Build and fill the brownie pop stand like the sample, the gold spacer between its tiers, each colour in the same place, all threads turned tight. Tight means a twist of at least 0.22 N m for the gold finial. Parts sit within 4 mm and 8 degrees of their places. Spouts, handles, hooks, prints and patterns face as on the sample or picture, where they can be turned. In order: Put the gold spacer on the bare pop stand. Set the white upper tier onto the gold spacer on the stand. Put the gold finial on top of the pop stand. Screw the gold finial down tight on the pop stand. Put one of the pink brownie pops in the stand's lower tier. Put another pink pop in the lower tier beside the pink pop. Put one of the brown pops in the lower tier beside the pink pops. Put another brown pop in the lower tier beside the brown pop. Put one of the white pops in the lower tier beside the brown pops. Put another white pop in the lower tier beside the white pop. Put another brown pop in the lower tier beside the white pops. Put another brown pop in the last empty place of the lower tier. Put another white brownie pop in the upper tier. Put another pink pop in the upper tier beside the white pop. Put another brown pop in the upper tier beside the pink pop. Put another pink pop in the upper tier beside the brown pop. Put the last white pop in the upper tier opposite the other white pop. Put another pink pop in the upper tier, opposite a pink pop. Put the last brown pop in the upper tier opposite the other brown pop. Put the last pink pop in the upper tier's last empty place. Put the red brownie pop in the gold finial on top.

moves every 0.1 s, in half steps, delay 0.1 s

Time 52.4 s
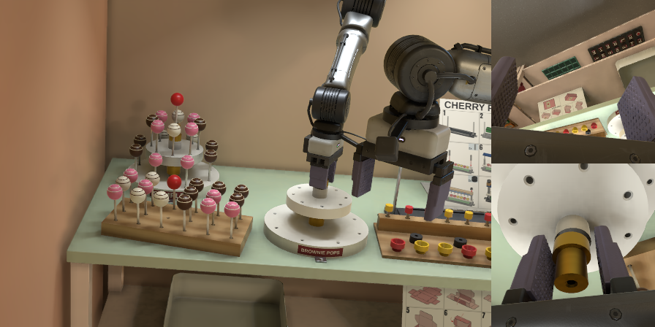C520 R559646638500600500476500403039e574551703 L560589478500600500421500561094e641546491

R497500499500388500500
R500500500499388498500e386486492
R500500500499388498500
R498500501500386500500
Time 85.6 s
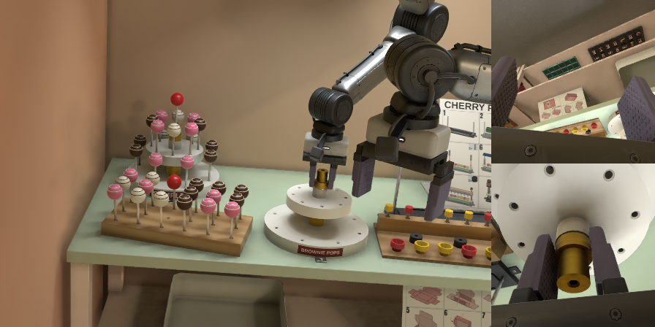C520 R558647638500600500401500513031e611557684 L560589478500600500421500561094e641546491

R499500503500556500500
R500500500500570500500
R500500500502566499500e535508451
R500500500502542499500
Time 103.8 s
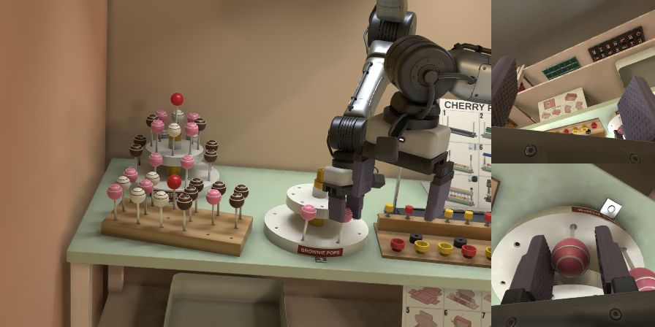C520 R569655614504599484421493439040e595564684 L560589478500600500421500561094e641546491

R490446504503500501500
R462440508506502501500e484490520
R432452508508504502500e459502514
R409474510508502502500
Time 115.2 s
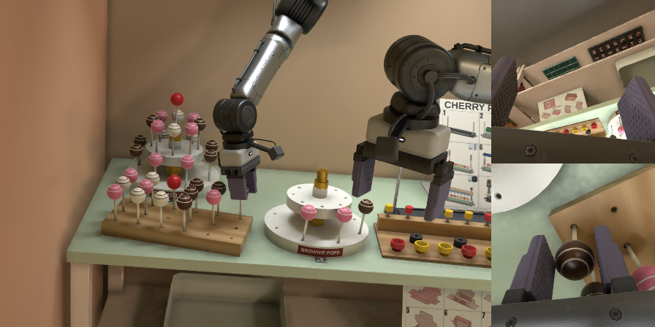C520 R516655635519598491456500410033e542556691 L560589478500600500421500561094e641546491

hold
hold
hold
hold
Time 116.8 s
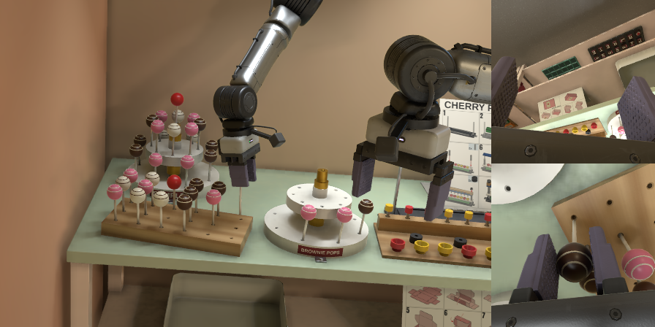C520 R515643636518598492462500408031e537547698 L560589478500600500421500561094e641546491

R520398506498470501500
R546410509498468501500
R568426514501466502500
R590452519501468502500
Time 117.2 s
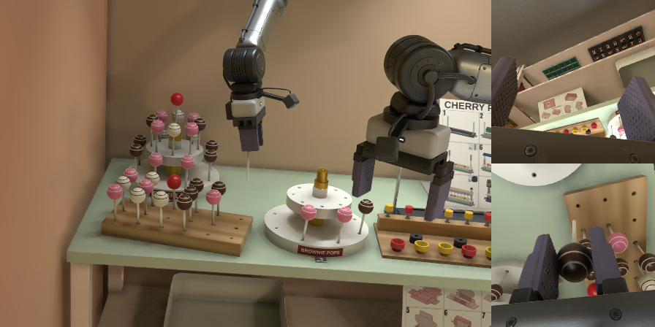C520 R520625637518598495479499402031e533535704 L560589478500600500421500561094e641546491

R601474521499470503500
R607490522498474501500
R608496521500474500500e539496520
R607496519501474502500e544502517
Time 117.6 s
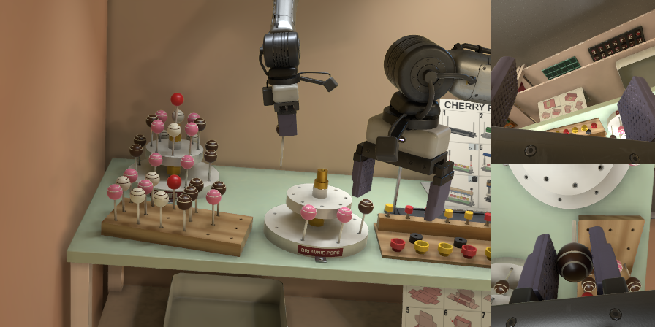C520 R542618641516599499503498400031e540528711 L560589478500600500421500561094e641546491

R606496521499474503500e551502517
R607498522498476501500e560504516
R604502522501474502500e561508513
R603516520501472502500e562516508
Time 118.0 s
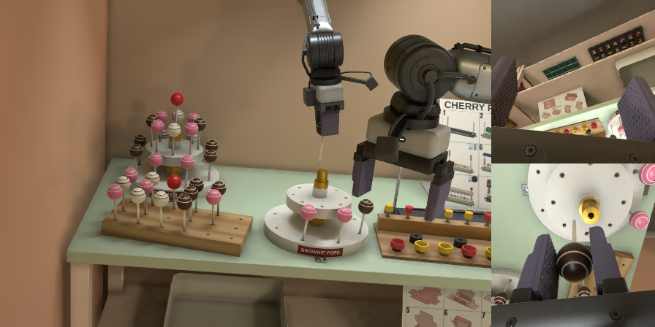C520 R562617645515599501520498402031e548528714 L560589478500600500421500561094e641546491

R594536518499468503500
R576562515499468503500
R552584512499468503500
R527598504499470503500
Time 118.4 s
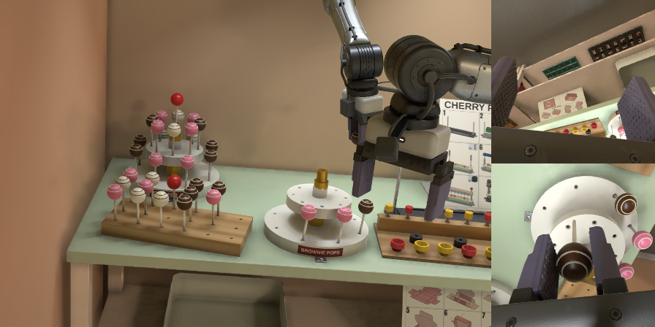C520 R581624649512599505541499409031e561534714 L560589478500600500421500561094e641546491

R509602504499472503500
R501590502500478500500
R498570501500484500500
R497538499
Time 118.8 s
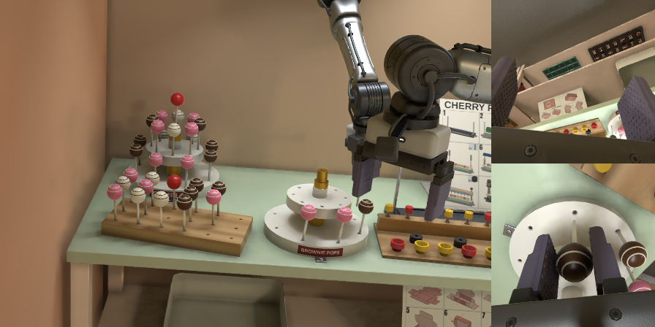C520 R585647650509599507559500419031e565547705 L560589478500600500421500561094e641546491

R500512500
hold
hold
hold
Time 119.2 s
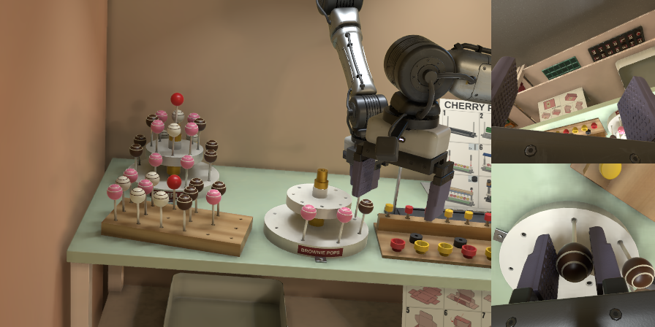C520 R585650650509599507561500421031e565548705 L560589478500600500421500561094e641546491

R499504498
R497508499
R499512498
R498516501
R499518498
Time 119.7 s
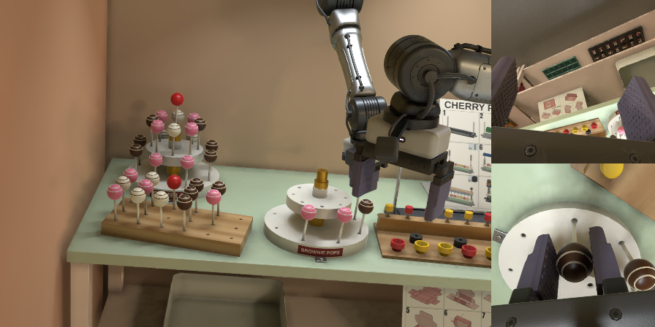C520 R584651650509599507561500421031e565549704 L560589478500600500421500561094e641546491

R499518498
R500516500
R500512500
R500508500
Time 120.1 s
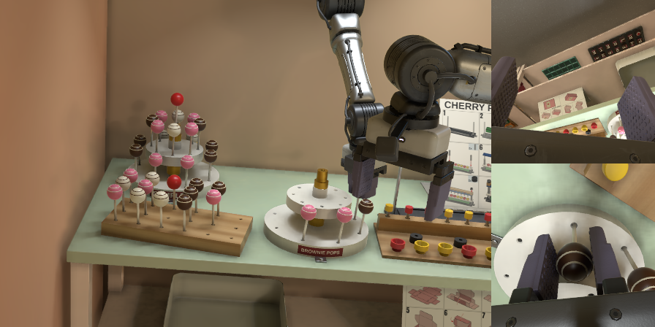C520 R584655650509599507561500420031e566551702 L560589478500600500421500561094e641546491

hold
hold
R498500501500500500509
hold
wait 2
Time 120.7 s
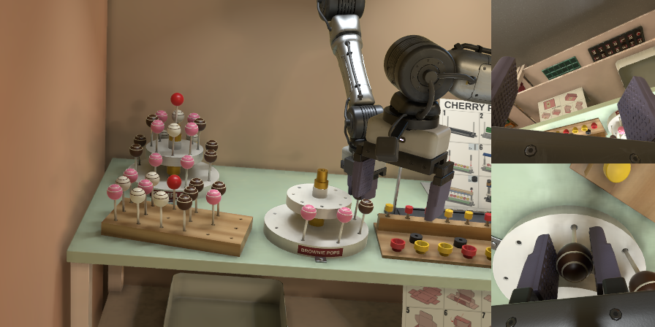C520 R584656650509599507561500420031e566551702 L560589478500600500421500561094e641546491

hold
hold
R500496500e493500500
R499468498e487484513
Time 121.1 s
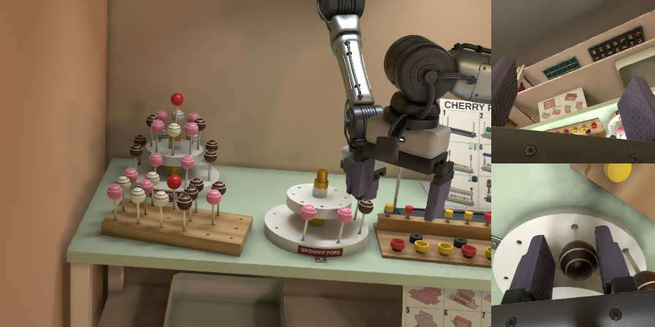C520 R584656650509599507561500420040e565551702 L560589478500600500421500561094e641546491

R494434499500504500500e483468525
R478412495502508499500
R455408489502512499500
R427428478502512499500
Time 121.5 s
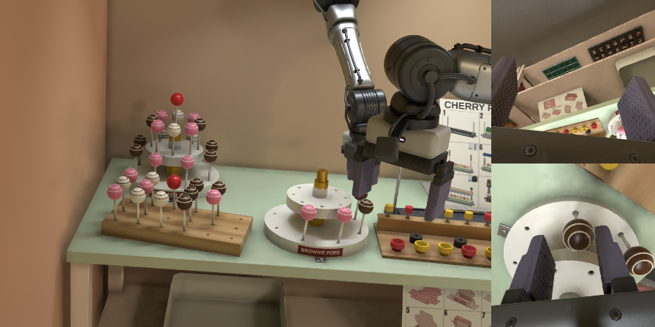C520 R581642649510599507558500418040e559543708 L560589478500600500421500561094e641546491

R407452474501512497500
R392478469499512498500
R388492469502512499500
R387500468502510499500
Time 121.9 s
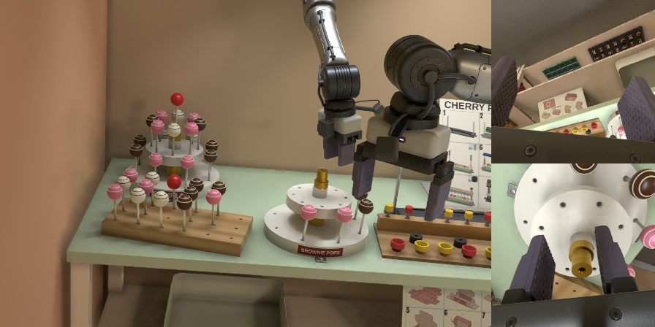C520 R564633644511599506551500414040e548540707 L560589478500600500421500561094e641546491

R387500468499510498500
R388500469499510498500
R388500469502510499500
R387500468502510499500
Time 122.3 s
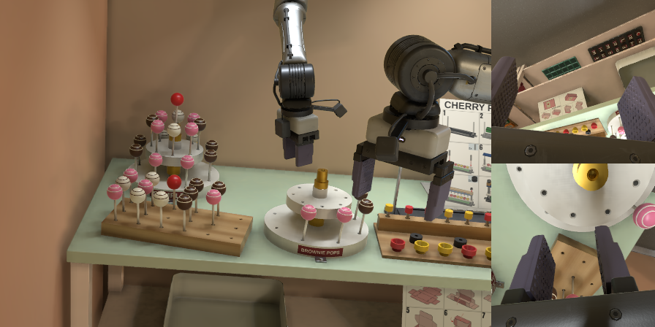C520 R538633637513599506544499410040e532540700 L560589478500600500421500561094e641546491

R387500468500510500500
R388500469500510500500
R388500469500510500500
R388500469502510499500
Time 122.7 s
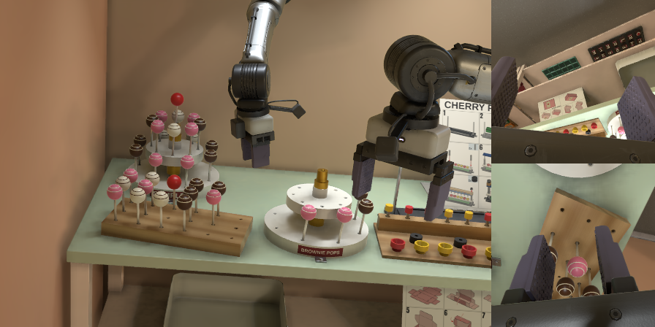C520 R514633630514599505537500407040e523542692 L560589478500600500421500561094e641546491

R390500468502510499500
R389500467500510500500
R390504468500510500500
R392520472502512499500
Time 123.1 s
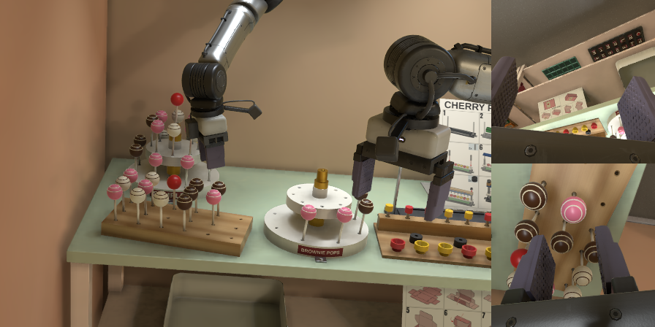C520 R491633624515599504530500405040e517546681 L560589478500600500421500561094e641546491

R402536472502512499500
R432556479500512500500
R462564489500510500500
R489546498
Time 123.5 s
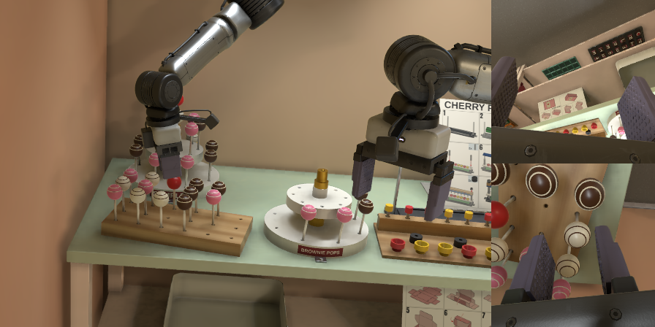C520 R474640619517598504522500403040e514553669 L560589478500600500421500561094e641546491

R497518499
hold
hold
R497520499501500497500
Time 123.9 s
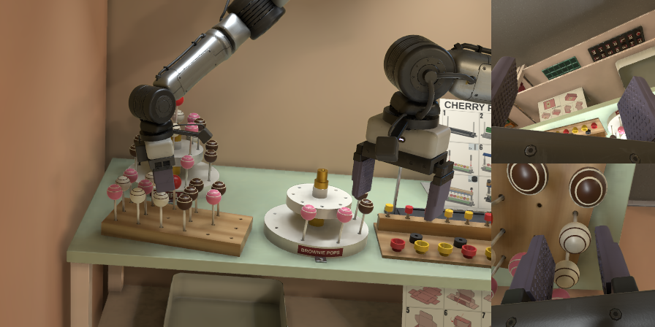C520 R472646618517598503520500402040e515556664 L560589478500600500421500561094e641546491

R493540500500500493500
R495546496500500493500
R499538498502500496500
R500524500
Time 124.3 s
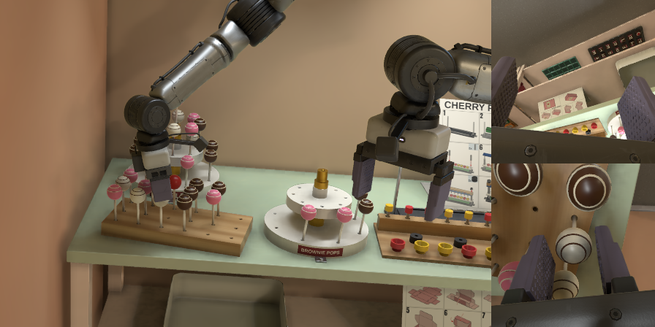C520 R471652618521598503520499402040e515559656 L560589478500600500421500561094e641546491

hold
R498500501
R499498503500500500494
hold
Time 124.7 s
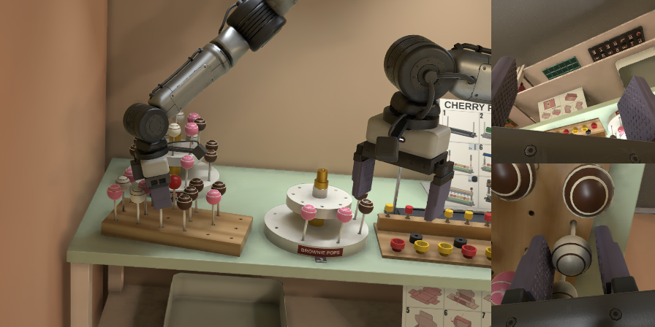C520 R471655618521598504520500402040e515560653 L560589478500600500421500561094e641546491

R500500500
hold
hold
hold
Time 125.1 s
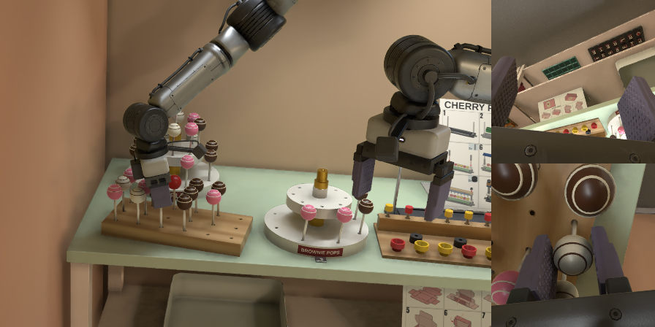C520 R471655618522598504520500402034e515560653 L560589478500600500421500561094e641546491

R500500500500500500496
hold
hold
hold
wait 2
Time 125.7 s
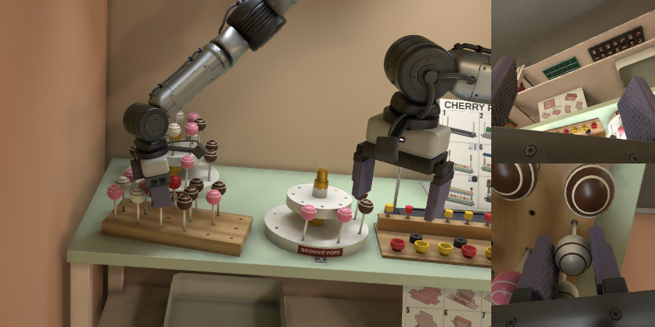C520 R471655618522598504520500402030e515560653 L560589478500600500421500561094e641546491

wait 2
R498472501
R498442501500496500500
R499412503499490503500
R509400504498484501500
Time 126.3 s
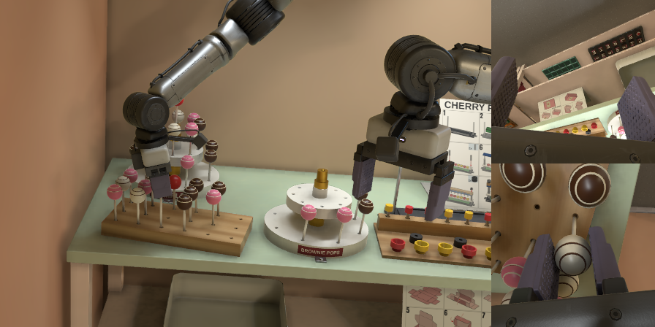C520 R471645618520598505523500403030e513556662 L560589478500600500421500561094e641546491

R530400514500480500500e484436586
R552410526500478500500
R580436537500476500500
R596464543500478500500
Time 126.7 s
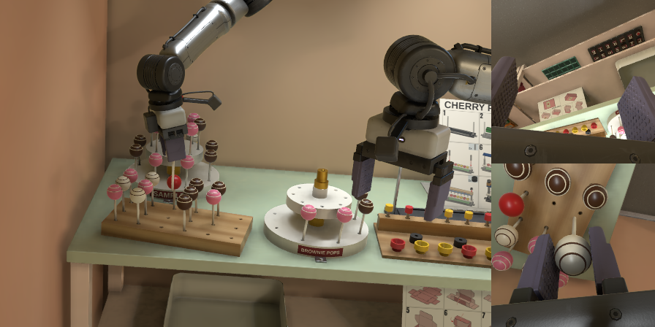C520 R481626623518598508538500408030e511542680 L560589478500600500421500561094e641546491

R606486547500480500500
R607498548498482501500
R607502548498482501500
R606502547500482500500
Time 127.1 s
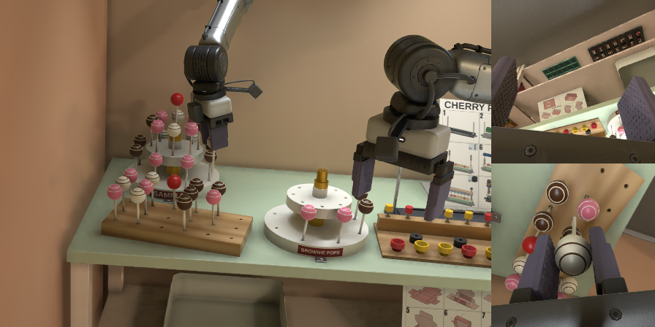C520 R500625632516598510549501413030e514534690 L560589478500600500421500561094e641546491

R606502547500482500500
R605502549500482500500
R605502549500482500500
R604502548500482500500
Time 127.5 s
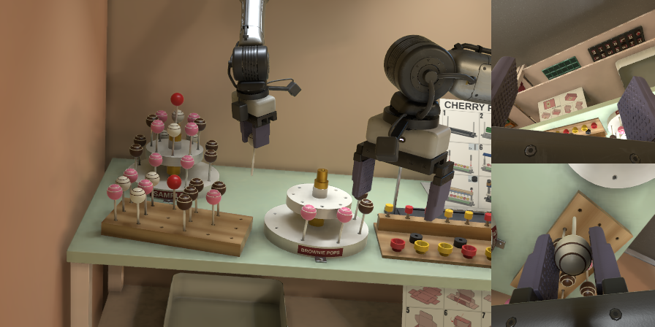C520 R525625643513598512562501421030e519527700 L560589478500600500421500561094e641546491

R606502547500482500500
R607502548500484500500
R606502547498484501500
R604506548498482501500
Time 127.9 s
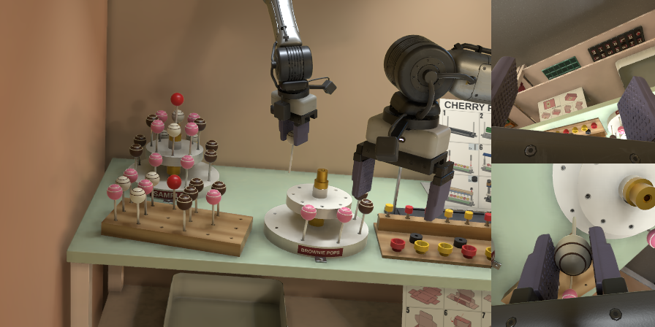C520 R547625653511599513571501430030e528526706 L560589478500600500421500561094e641546491

R600522545501480502500
R593542542501478502500
R573568532499476503500
R550588523498478501500
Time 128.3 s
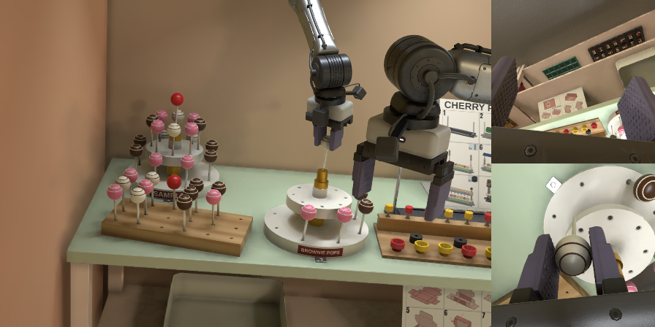C520 R566634662508599514581502442030e542532710 L560589478500600500421500561094e641546491

R524590511500482500500
R509576504500488500500
R500544500
R500514500500498500500
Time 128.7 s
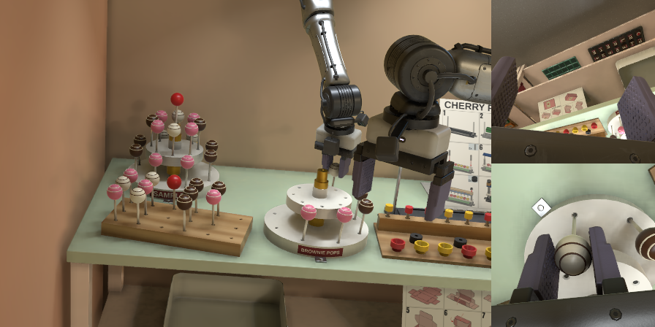C520 R570649663506599514586502450030e549542707 L560589478500600500421500561094e641546491

hold
hold
R497504499
R497508499
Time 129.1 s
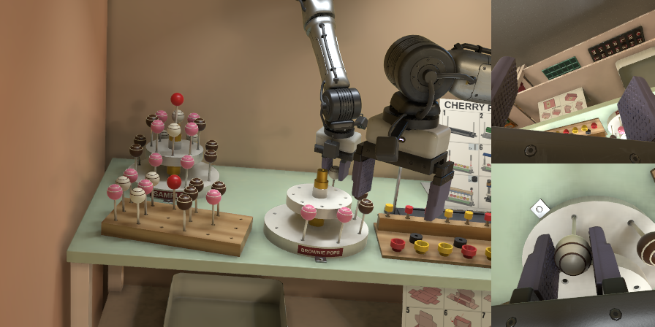C520 R569650663506599515587502450030e549542706 L560589478500600500421500561094e641546491

R498512497
R499516498
R500518500
R500516500
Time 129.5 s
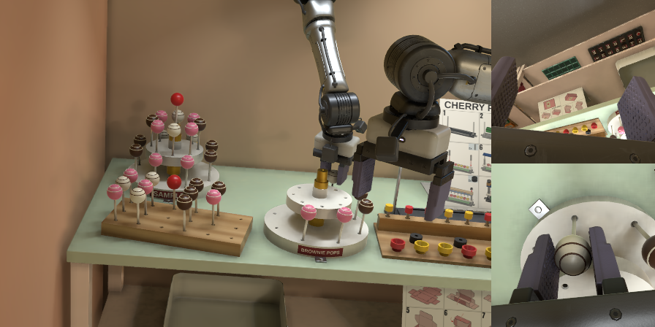C520 R569652663506599515586502450030e550543706 L560589478500600500421500561094e641546491

R500516500
R498514501
R500508500
R500502500
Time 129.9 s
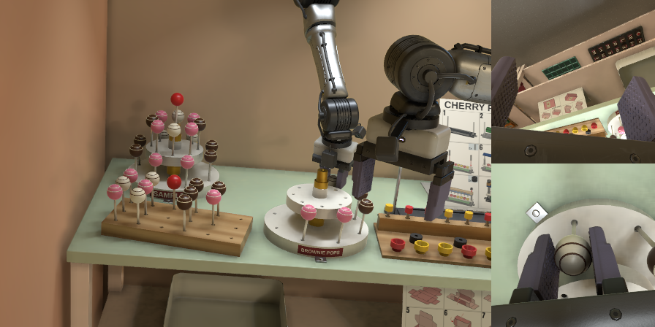C520 R569656663506599515587502450030e551546704 L560589478500600500421500561094e641546491

hold
hold
R500500500500500500509
hold
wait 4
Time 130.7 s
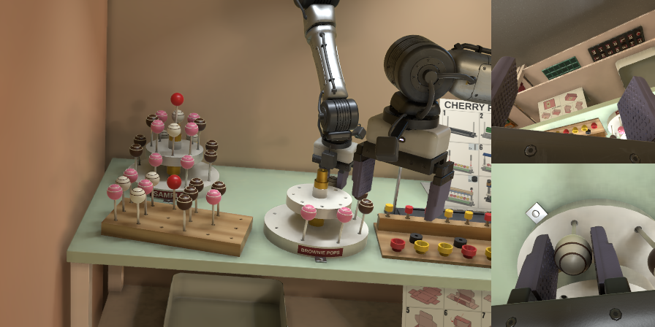C520 R569656663506599515587502450039e551546704 L560589478500600500421500561094e641546491

R497482499
R494452499500498500500
R471436492500496500500
R436444477500494500500
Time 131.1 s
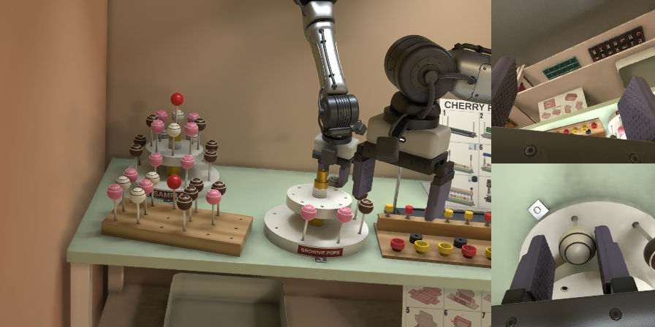C520 R568651663506599515587502450039e549543706 L560589478500600500421500561094e641546491

R405464466500494500500
R392482460500494500500
R390494461
R392500460502496499500
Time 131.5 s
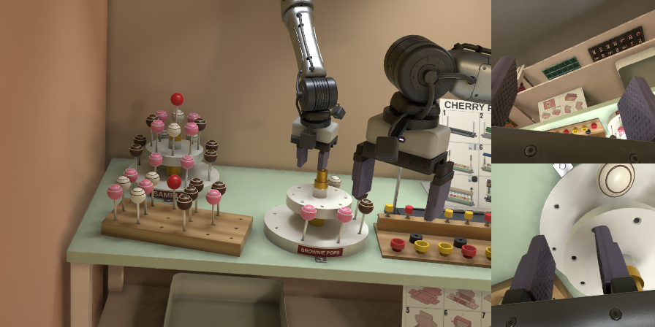C520 R549643656505599515589502454039e532537702 L560589478500600500421500561094e641546491

R390502461501494497500
R389502459499494498500
R390502461500494500500
R392500460500494500500
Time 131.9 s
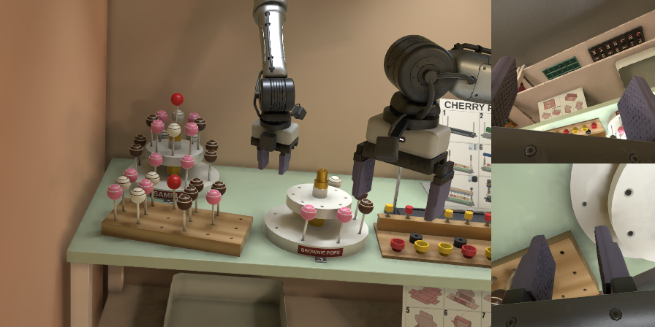C520 R526643647506599515590501457039e521537694 L560589478500600500421500561094e641546491

R392500460500494500500
R390500461500494500500
R391502463
R392502460500496500500
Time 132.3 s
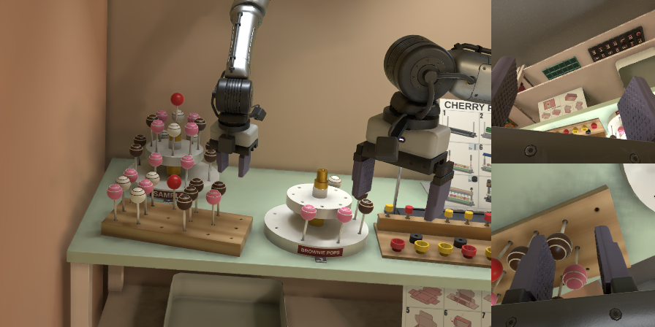C520 R503643639506599516592501461039e515540686 L560589478500600500421500561094e641546491

R392502460500494500500
R390500461500494500500
R390500461500494500500
R392502460500496500500
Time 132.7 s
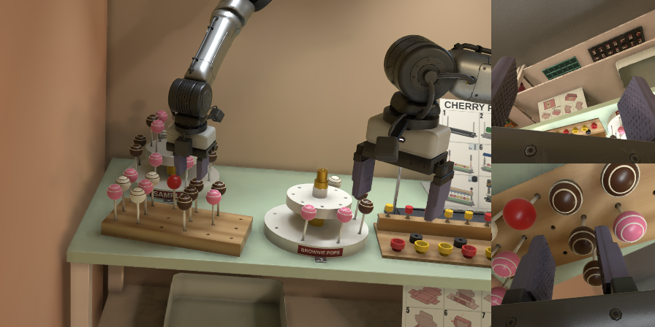C520 R483643632506599516593500464039e511544678 L560589478500600500421500561094e641546491

R401506464500496500500
R418512472500494500500
R446514482
R477510491
